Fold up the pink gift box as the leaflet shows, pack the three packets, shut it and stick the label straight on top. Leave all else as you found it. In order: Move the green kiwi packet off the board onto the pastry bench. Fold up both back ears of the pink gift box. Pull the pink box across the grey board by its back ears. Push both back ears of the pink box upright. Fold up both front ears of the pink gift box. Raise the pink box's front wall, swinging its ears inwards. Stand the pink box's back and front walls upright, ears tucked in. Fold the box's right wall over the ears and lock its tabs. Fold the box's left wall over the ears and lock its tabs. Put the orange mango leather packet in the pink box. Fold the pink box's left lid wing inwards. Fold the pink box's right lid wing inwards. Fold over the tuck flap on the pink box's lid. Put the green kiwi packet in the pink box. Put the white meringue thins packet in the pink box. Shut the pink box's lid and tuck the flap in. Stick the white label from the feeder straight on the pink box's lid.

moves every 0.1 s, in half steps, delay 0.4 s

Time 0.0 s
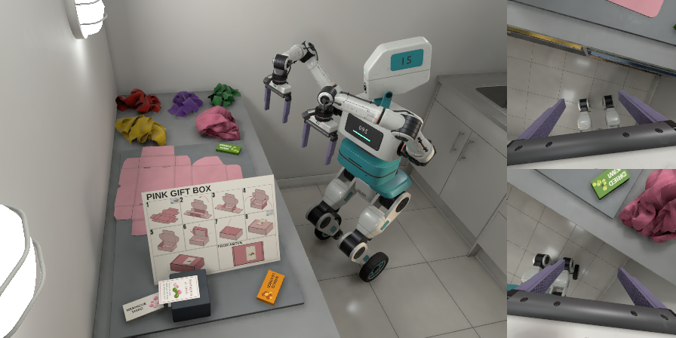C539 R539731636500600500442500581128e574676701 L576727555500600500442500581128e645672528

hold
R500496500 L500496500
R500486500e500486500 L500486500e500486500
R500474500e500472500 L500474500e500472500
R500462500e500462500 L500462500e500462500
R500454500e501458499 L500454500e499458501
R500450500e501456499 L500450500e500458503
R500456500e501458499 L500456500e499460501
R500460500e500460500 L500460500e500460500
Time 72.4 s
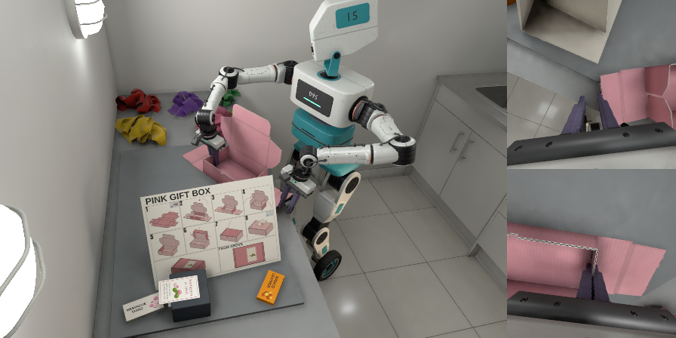C539 R472760574514598515427500568002e481686636 L543753502477597506428479566028e630673493

L450540543514504503500e456510495
L447514543509504497500
L464472529504502496500
L469444522506496497500
L446434525514472494500
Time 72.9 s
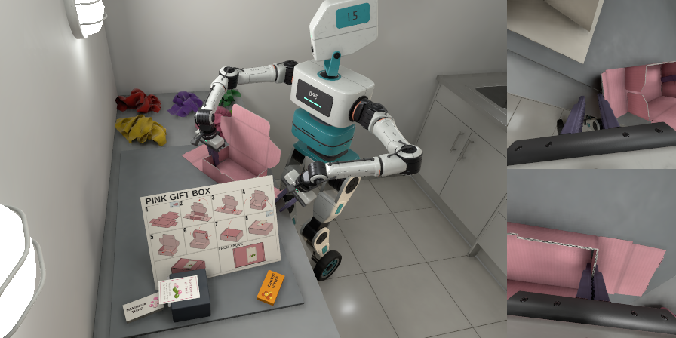C539 R472760574514598515427500568002e481686636 L537757508461588528436452560030e637682493

L423440528523446492500
L418464522517432494500e448450512
L426484516507426499500e453438518
R503516500 L440496516501428501500e455440522
R501512499 L455500519499432501500
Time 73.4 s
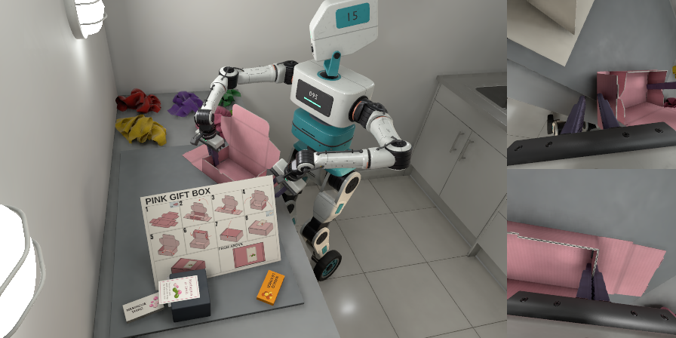C539 R472760574514598515428500569002e481686636 L526746515462588530426452548030e627677493

R501506499 L464502521499436501500
L469516520501456501500
L474528514501480499500
L484542504500496497500
L490552498499504499500
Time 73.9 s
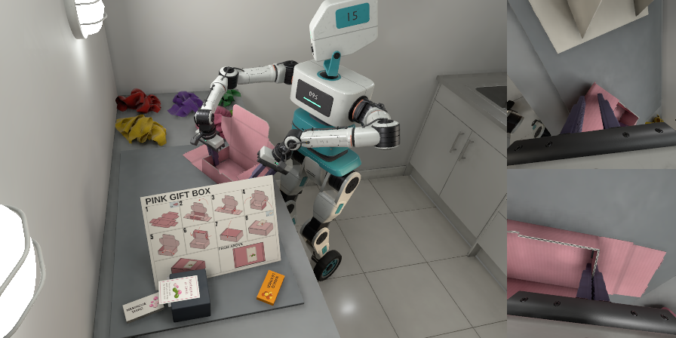C539 R472760574514598515428500569002e481686636 L512741521451587505413451491031e615662498

L493562493497514497500
L493564490497522497500
L494564489496518496500
hold
hold
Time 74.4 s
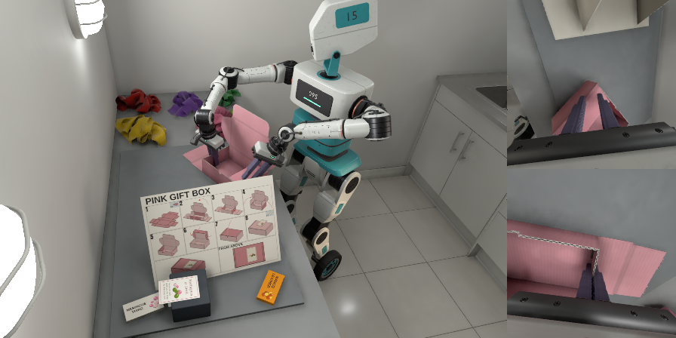C539 R472760574515598515428500569002e481686636 L507740526449586502415450482029e608657501

hold
R500506497500502500500 L497542491496498493500e479500507
R499506499500506500500 L494526497496496484500
R497506500500506500500 L493528496495494463500
L494532494493494445500
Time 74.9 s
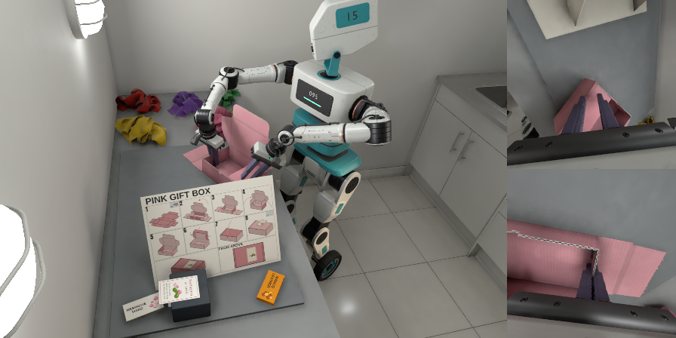C539 R472760574515598515428500569002e481686636 L506740527449586508414450490028e608661500

L494534494489496438500
L497534494491498439500
L499528493498500449500
L499520493505506462500
L503520492509530480500
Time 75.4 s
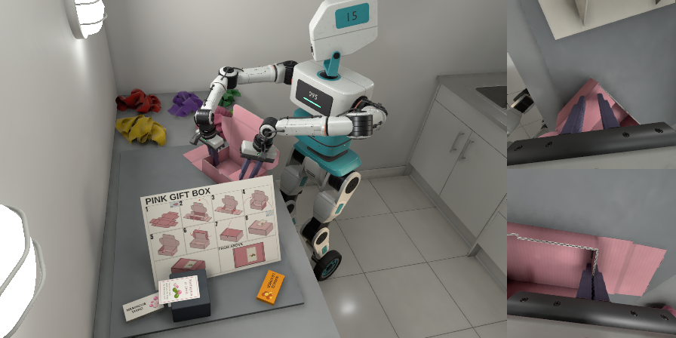C539 R472760574515598514430500571002e481686636 L505741527478597506403479487030e594659506

R497508500500500500500 L506522489510554499500e497514497
L506520486510560516500
L506520486511556526500
L504524487518542541500
L504524490525526554500
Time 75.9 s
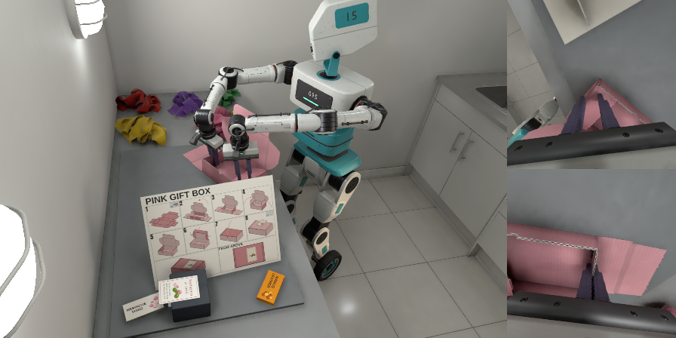C539 R472760574515598515430500571002e481686636 L505742527514599507401514502029e570668523

L504522493529516558500
L506518494528510554500e615552432
L506512494515506533500
L506510494504502510500
hold
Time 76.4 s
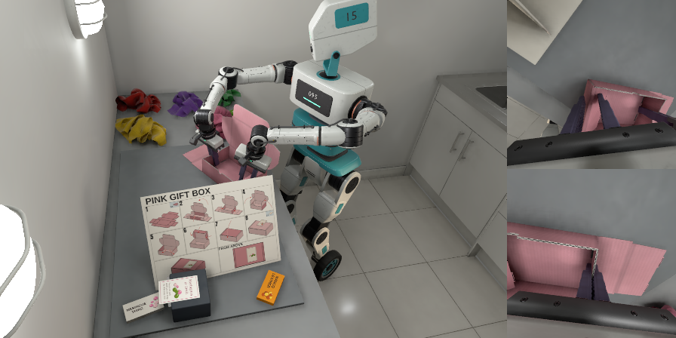C539 R472760574515598515430500571002e481686636 L505745525480596521412473539031e589669506

hold
L508512511499516496500
L511518523497534494500
L515530527486546477500
L515538524473548462500
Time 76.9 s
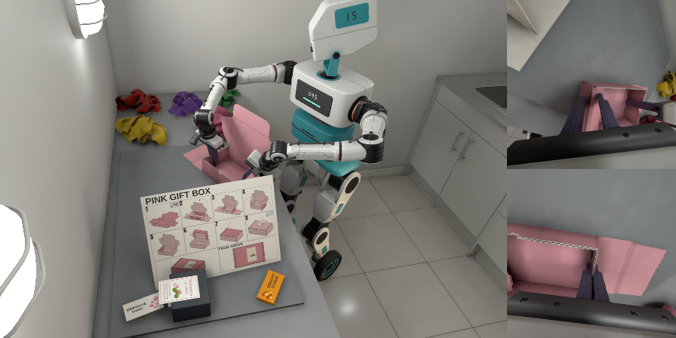C539 R472760574515598515430500571002e481686636 L505746525460586532422450538031e606676497

L510544516469532460500
L504540507471512464477e415486559
L504532501472504469500e426486559
L504520499475502471500
L504508496486500483500
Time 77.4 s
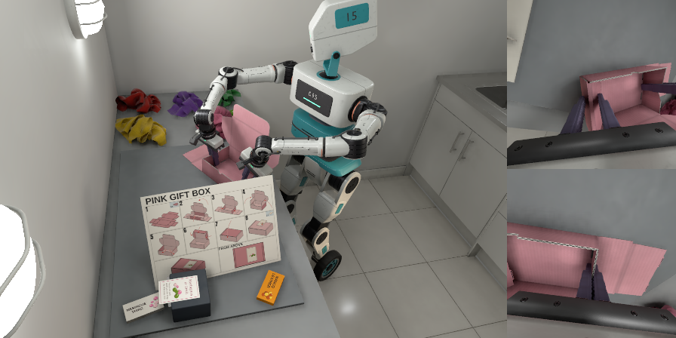C539 R472760574515598515430500571002e481686636 L507750530486595528432470567031e593676502

R497508500 L500500500
L501498499500500500500
L501496499
L501494499
L503494497500500500497
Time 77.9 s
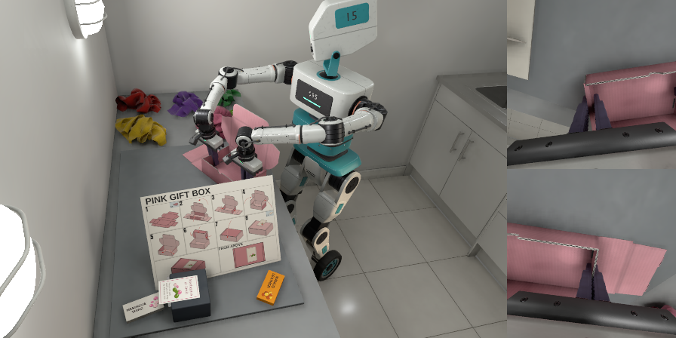C539 R472760574515598515430500572002e481686636 L509755529508599509430500571009e576673516

hold
L500496497
hold
L500500497
L500506497
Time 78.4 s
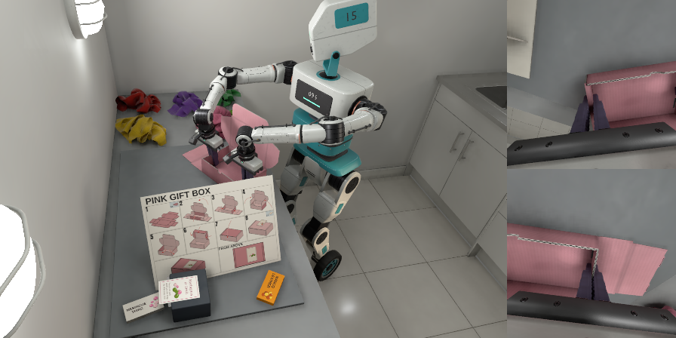C539 R472760574516598514430501571002e480686637 L509754530509599508430501571009e576673515

L500514497
L500520497
L500528497
L500538497
L500548497
L500556497
L500562497501502499504
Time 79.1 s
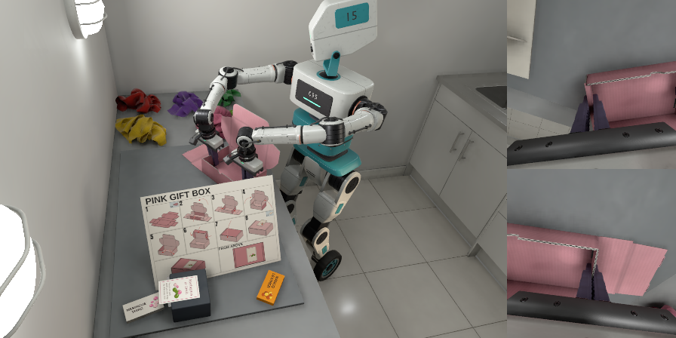C539 R472760574515598515430500571002e481686636 L509755529509599508430500571009e576673515

L501560499
hold
hold
hold
hold
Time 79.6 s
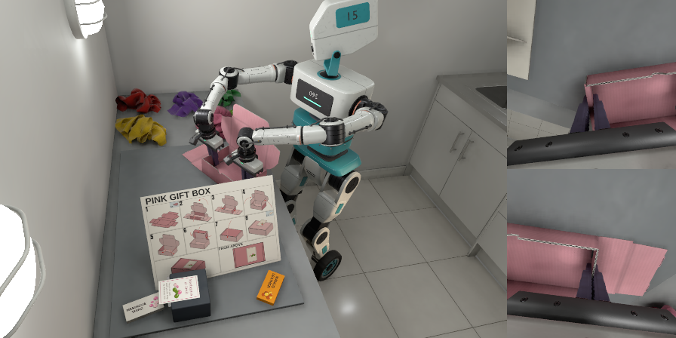C539 R472760574515598515430500571002e481686636 L509757529508599507430500571010e576674515

hold
R497502500500500500536
R497496500
hold
R499496499
hold
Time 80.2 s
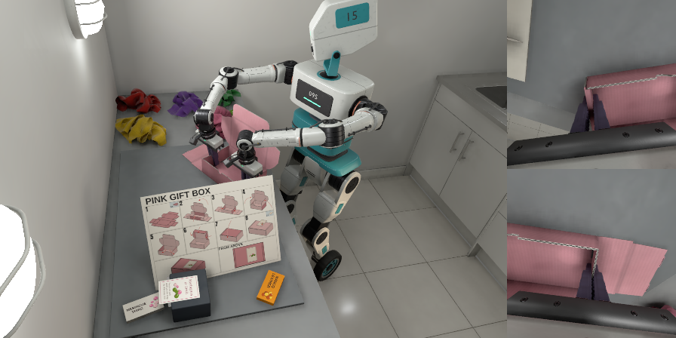C539 R472760574515598515430500571002e481686636 L509759529508599508430500571009e576676515

R497498497
R497482497
R497458497
R496432499
R494414503500500500492e501454504
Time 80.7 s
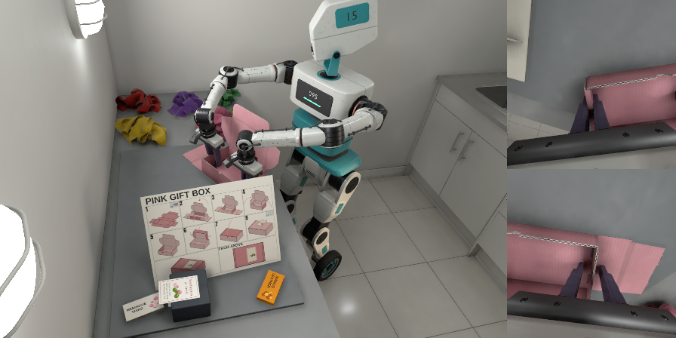C539 R472759574515598515430500571038e481686636 L509759529508599508430500571009e576676515

R480422520497500503500e495456530
R461442541493500507500e487468558
R446474559490500510500e484480586
R437500567489500511500
R430522566487500513500
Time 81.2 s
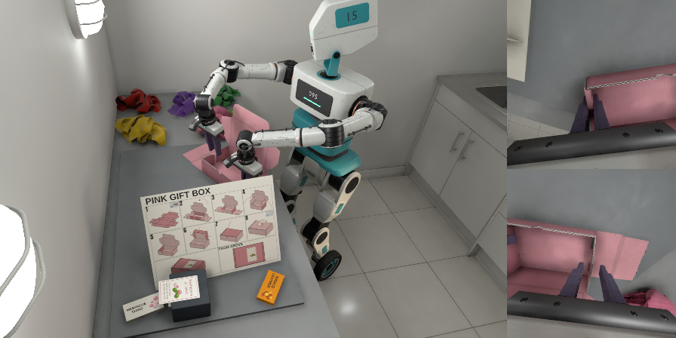C539 R471742575514598514430500571037e481679638 L509759529508599508430500571009e576676515

R423532559487500513500
R419540552487500513500
R422544546487500513500
R428554540489500514500
R436562535491500511500
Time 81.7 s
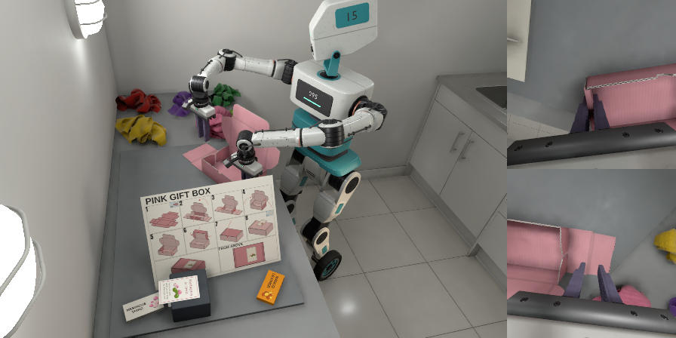C539 R456739592503600502430500571030e477675659 L509759529508599508430500571009e576676515

R462560521494500506500e501516521
R486550506
R497530497
R497514497
R497504497
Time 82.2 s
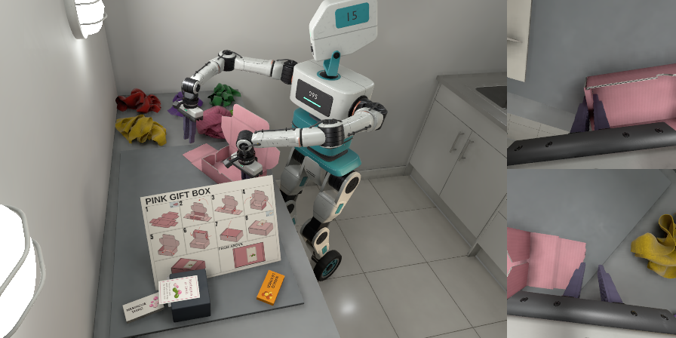C539 R437752605492599492430500571030e477683676 L509759529508599508430500571009e576676515

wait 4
R496504496
hold
hold
hold
R499518496
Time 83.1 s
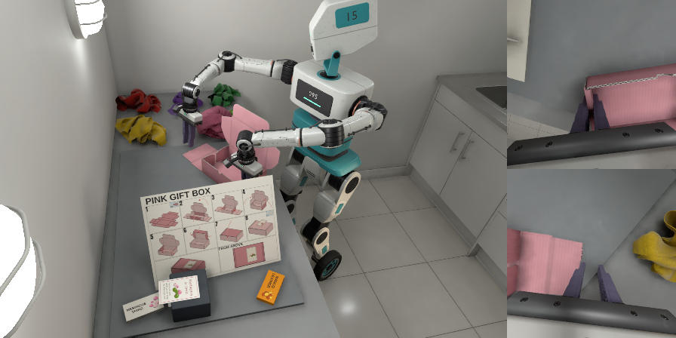C539 R437757605491599491430500571030e477684677 L509759529508599508430500571009e576676515

R497532494
R502526490
R507510487
R509494486
R510484485497498497500
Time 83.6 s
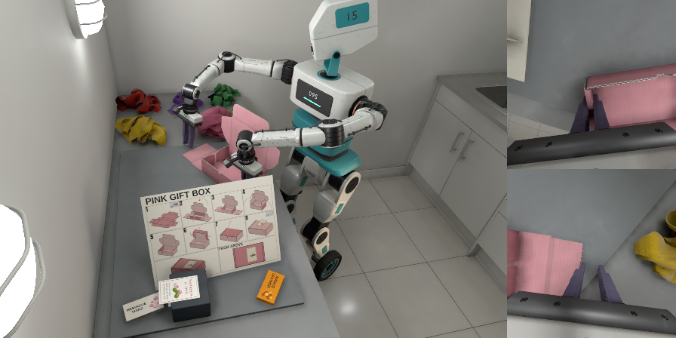C539 R437760604491599491430500571030e477685676 L509759529508599508430500571009e576676515

R510472482487498487500
R514468478478500474500
R519472473473500470500
R521478470472498469500
R521490470473498467500
